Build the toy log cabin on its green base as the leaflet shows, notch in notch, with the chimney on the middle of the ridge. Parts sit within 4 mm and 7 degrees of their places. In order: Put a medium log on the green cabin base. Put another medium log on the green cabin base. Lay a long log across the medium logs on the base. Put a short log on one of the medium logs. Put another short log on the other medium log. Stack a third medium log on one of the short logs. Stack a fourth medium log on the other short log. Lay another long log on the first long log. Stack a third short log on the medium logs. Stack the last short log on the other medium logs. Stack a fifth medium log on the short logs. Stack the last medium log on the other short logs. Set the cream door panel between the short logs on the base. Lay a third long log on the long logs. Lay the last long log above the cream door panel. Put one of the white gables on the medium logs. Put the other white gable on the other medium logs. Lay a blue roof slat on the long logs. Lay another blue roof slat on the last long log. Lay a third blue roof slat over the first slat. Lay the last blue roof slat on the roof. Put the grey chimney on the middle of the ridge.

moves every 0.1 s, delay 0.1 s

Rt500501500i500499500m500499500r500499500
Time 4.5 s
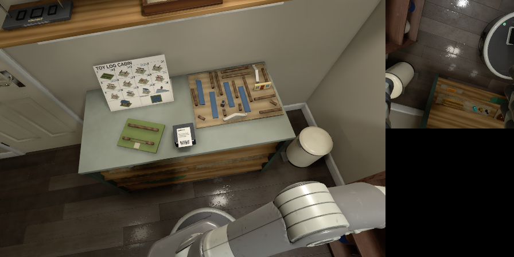C564 R638722265500600500408500460152t500408676i530590678m500590678r470590678e548614256

R500499500t500509500i500491500m500491500r500491500
R500498500t500512500i500488500m500488500r500488500
Rt500511499i500489499m500489499r500489499
Rt500508499i500490499m500490499r500490499
Rt500507500i500489500m500489500r500489500
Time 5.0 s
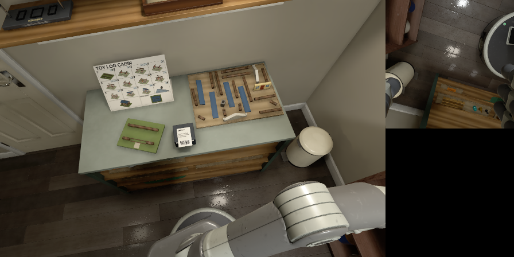C564 R638722265500600500408500460136t500419676i530578678m500578678r470578678e548614256

Rt500506500i500488500m500488500r500488500
Rt500507500i500488500m500488500r500488500
Rt500507499i500488500m500488500r500488500
Rt500508499i500488500m500488500r500488500
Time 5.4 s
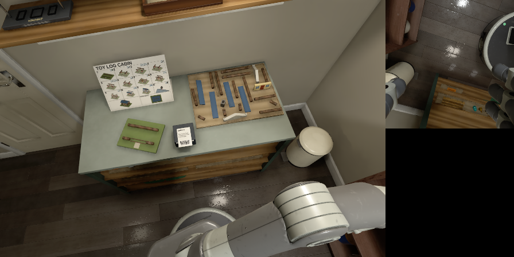C564 R638722265500600500408500460115t500426676i530564678m500564678r470564678e548614256

Rt500509499i500488500m500488500r500488500
Rt500510500i500488500m500488500r500488500
Rt500510500i500488500m500488500r500488500
R500505500t500511500i500488500m500488500r500488500e500505500
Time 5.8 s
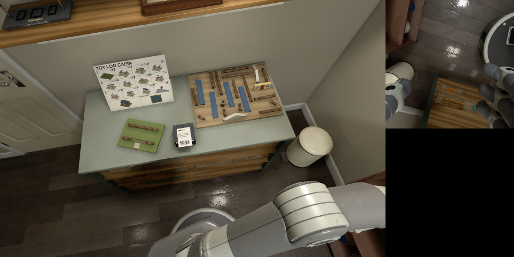C564 R638722265500600500408500460091t500436676i530550678m500550678r470550678e548614256

R500512500t500511500i500488500m500488500r500488500e500512500
R499516500t500511500i500488500m500488500r500488500e499516500
R499513500t500512500i500495500m500495500r500495500e499514500
R500506500t500512500i500495500m500495500r500495500e500508500
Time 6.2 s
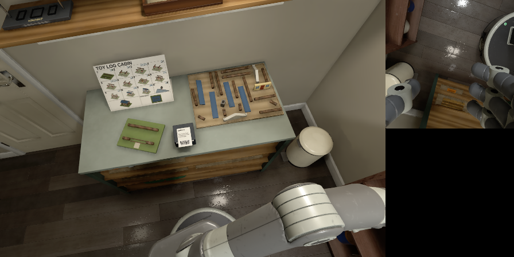C564 R638726265500600500408500460065t500448676i530536678m500536678r470536678e548618256

Rt500512500
Rt500512500
Rt500502500i500498500m500498500r500498500
Rt500508498i500494499m500494499r500494499
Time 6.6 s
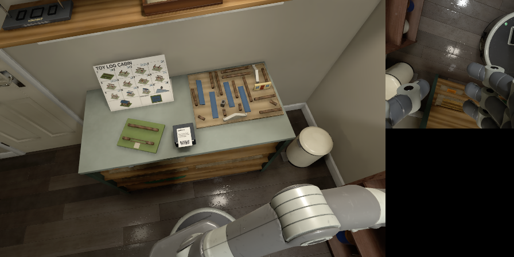C564 R638728265500600500408500460047t500461676i530531678m500531678r470531678e548620256

R499500500t500502500i500502500m500502500r500502500
R491495505500497500500
R480488513500494500500
R465487522500489500500
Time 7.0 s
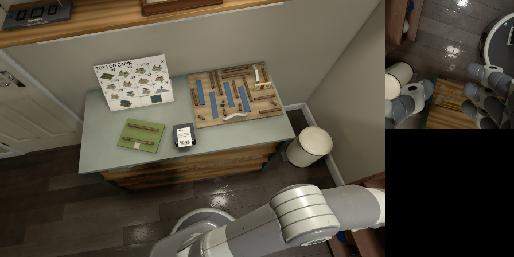C564 R637727266500600500409500458042t500465675i530531678m500531678r470531678e546619256

R453491530500485500500
R448496534500482500500
R446498534500480501500
R446499534499478501500e470485492
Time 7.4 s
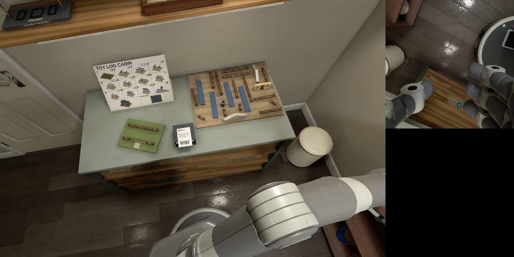C564 R621723276501600501418501443044t500465676i530532678m500532678r470532678e532610256

R447499534499477501500
R447500534500476501500
R446500535500475501500
R446500534500475501500
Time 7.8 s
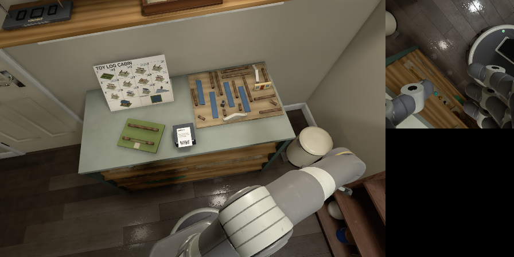C564 R593723293501600500447500415045t500465676i530533678m500533678r470533678e518603252

R447500534500475501500
R447500534500476501500
R447500535500476501500
R446501535500477501500
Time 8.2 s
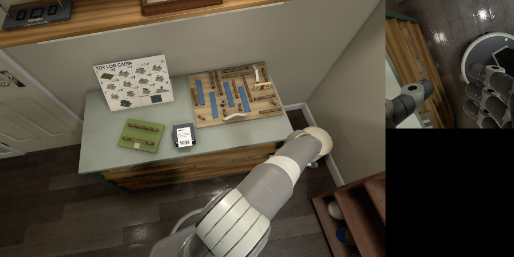C564 R569723307501600500483500402045t500465676i530533678m500533678r470533678e509601250

R447502534500478500500
R449509533500479500500
R451516531501481501500
R461525525501484501500
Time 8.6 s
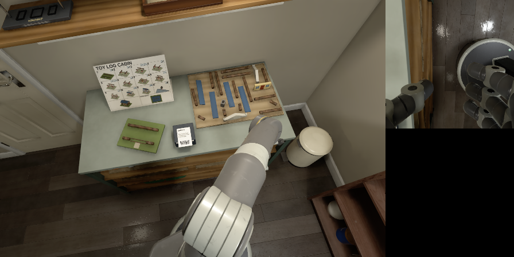C564 R545725322501600499518499402045t500465676i530533678m500533678r470533678e503600252

R473530518500487501500e508507521
R484529510500491501500e511507518
R494524504501495501500
R498515500
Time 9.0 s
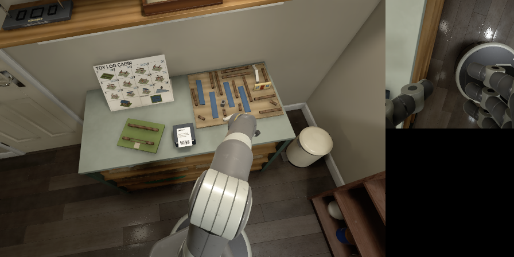C564 R531737331501600499538499407045t500465676i530533678m500533678r470533678e506603261

R500505499501499500500
hold
hold
hold
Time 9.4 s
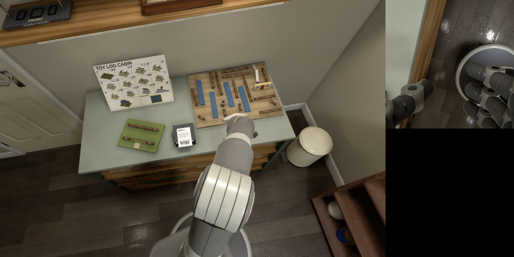C564 R531741331500600500540500408045t500465676i530533678m500533678r470533678e507604263

B498500495
B493500486
B487500474
B481501462
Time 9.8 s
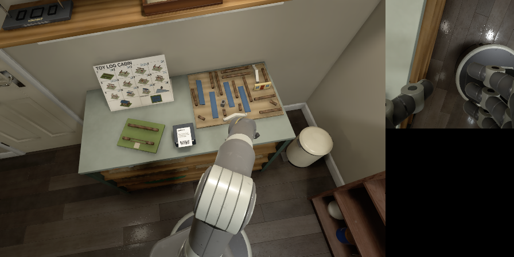C564 R533741329500600500538500408045t500465676i530533678m500533678r470533678e508604261

B476501451
R502500499 B473501444
B469502436
B466502429
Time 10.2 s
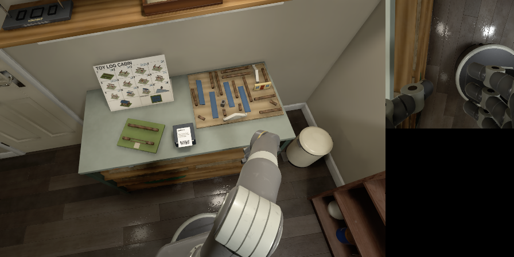C564 R553741313500600500525500403045t500465676i530533678m500533678r470533678e518604250

B464502427
B463503425
B463503425
B465503429
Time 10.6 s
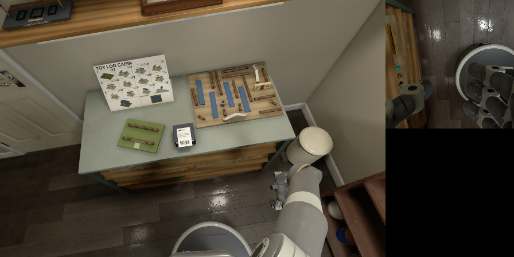C564 R579741282500600500502500400045t500465676i530533678m500533678r470533678e530604229

B467502433
B469502438
B473502445
B477501454
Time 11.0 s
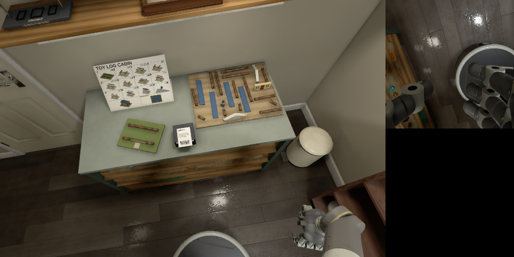C564 R596741249500600500481500402045t500465676i530533678m500533678r470533678e537604207

B482501466
R499500502 B488501475
B494501486
R500500502 B501501492
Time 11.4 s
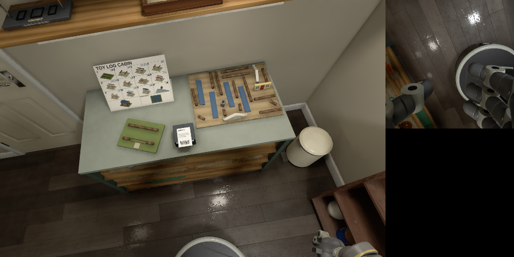C564 R602741229500600500469500405045t500465676i530533678m500533678r470533678e538604195

B509500486
B519500471
B528499456
R501501500 B535499442
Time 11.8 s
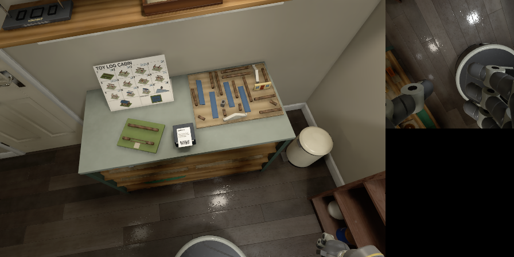C564 R605740228500600500465500406045t500465676i530533678m500533678r470533678e541604196

B540498434
B544497429
B545497427
R501500500 B544497430
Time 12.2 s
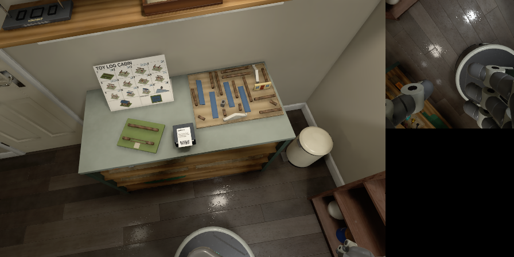C564 R620741224500600500450500413045t500465676i530533678m500533678r470533678e553604204

B541497434
B536498443
B529498455
B521499467
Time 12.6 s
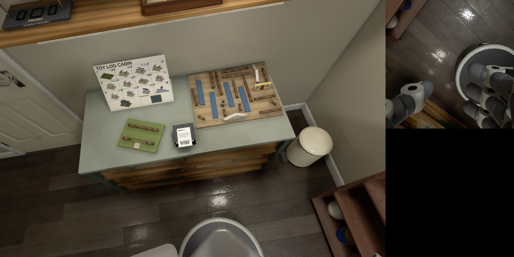C564 R639741214500600500432500427045t500465676i530533678m500533678r470533678e567604209

R499499500 B511499483
R499499501 B505499499
B509500513
B519500525
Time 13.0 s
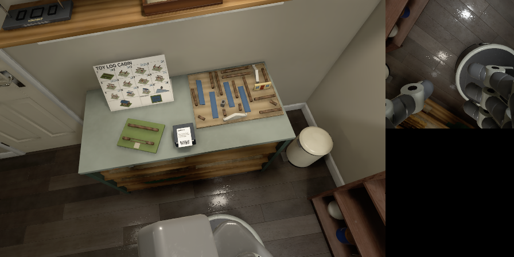C564 R644741211500600500428500431045t500465676i530533678m500533678r470533678e572604210

R502501503 B529500535
B538501546
B546502557
R500500502 B552503564
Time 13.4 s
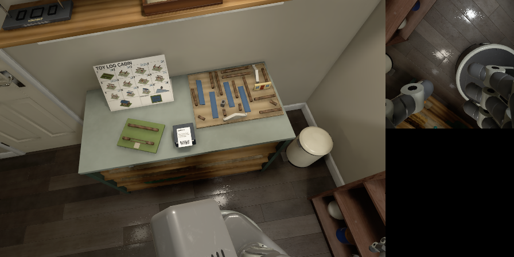C564 R651741232500600500435500424045t500465676i530533678m500533678r470533678e579604224

R500501502 B557503569
B560504572
B562504575
B562504574
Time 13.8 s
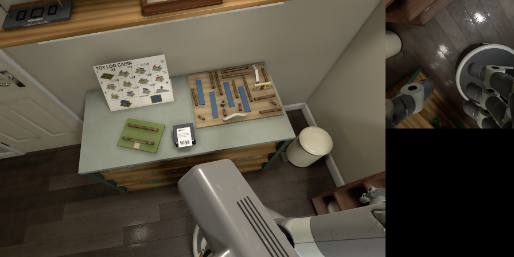C564 R658741277500600500453500412045t500465676i530533678m500533678r470533678e590604254

B560504571
B558504568
B553503562
B546503554
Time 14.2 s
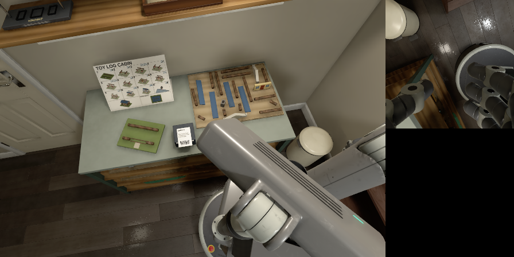C564 R655741327500600500474500404045t500465676i530533678m500533678r470533678e594604289

B538502546
B530501534
B520501523
B510501512
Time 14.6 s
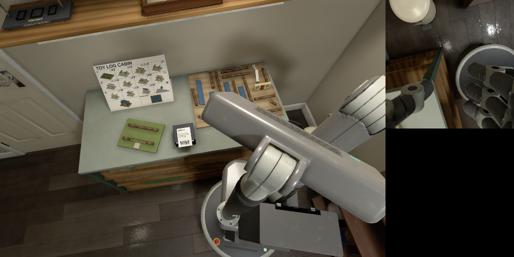C564 R648741358500600500488500401045t500465676i530533678m500533678r470533678e592604311

R501499497
hold
hold
hold
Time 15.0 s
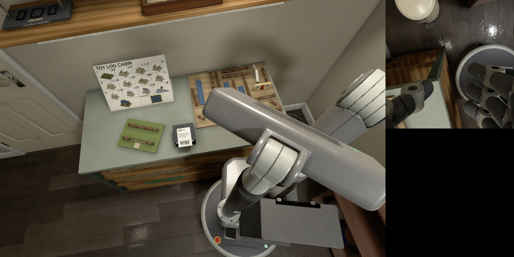C564 R647741362500600500490500401045t500465676i530533678m500533678r470533678e592604314

B500500501
B501500510
B502500526
R499500501 B504500541
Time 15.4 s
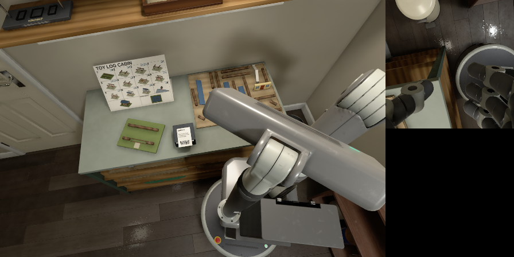C564 R647741362500600500490500400045t500465676i530533678m500533678r470533678e592604315

B505500553
R499500501 B506500561
B507500565
B506500564
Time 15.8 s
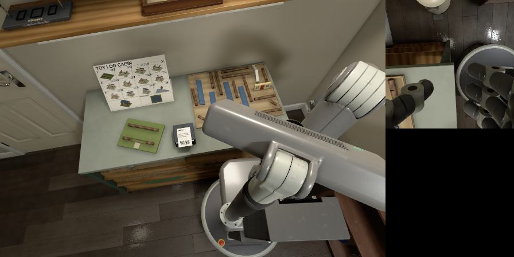C564 R634741375500600500504500400045t500465676i530533678m500533678r470533678e585604322

B505500559
B505500549
B504500535
R501500500 B502500519
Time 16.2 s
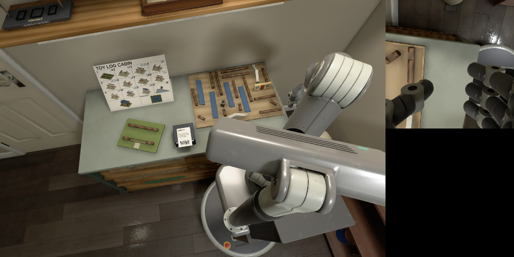C564 R612741391500600500524500403045t500465676i530533678m500533678r470533678e577604328

hold
hold
R501500500
R500500500
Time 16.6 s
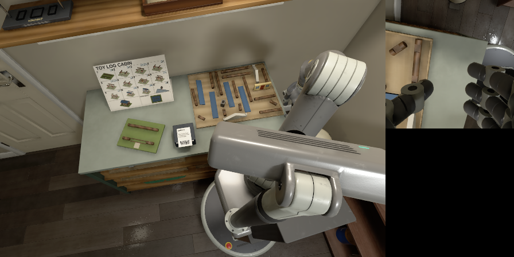C564 R609741393500600500528500404045t500465676i530533678m500533678r470533678e575604329

hold
hold
hold
R498494506500491500500
R496489513500480500500t500504500i500496500m500496500r500496500
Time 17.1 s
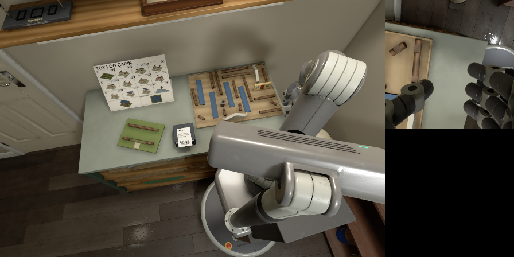C564 R609740393500600500529500404045t500465676i530533678m500533678r470533678e576604329

R494490521500472500500t500505500i500495500m500495500r500495500
R492493525500466500500t500505500
R492496526500463500500t500505500i500495500m500495500r500495500
R492497525500462500500t500505500i500495500m500495500r500495500
